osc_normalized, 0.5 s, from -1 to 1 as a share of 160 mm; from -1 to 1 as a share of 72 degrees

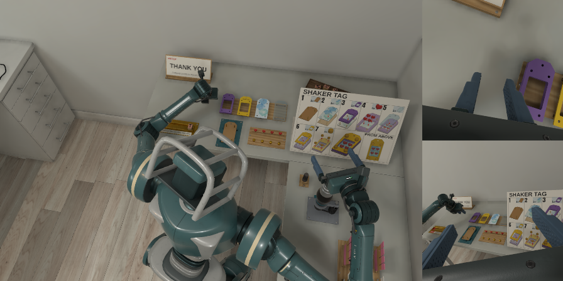R 363 -294 419, 71 68 -20, 69 -72 0, 110. L 590 339 81, 44 22 -87, 46 -89 0, 34. Base. Camera -284 -318 1434, 42 32 -85, 53 -85 -6

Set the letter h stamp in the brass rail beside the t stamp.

[0.000, 0.000, 0.000, 0.000, 0.000, 0.000, -1.00, 0.599, -0.012, -0.078, -0.036, 0.065, 0.061, 0.32, 0.000, 0.000, 0.000]
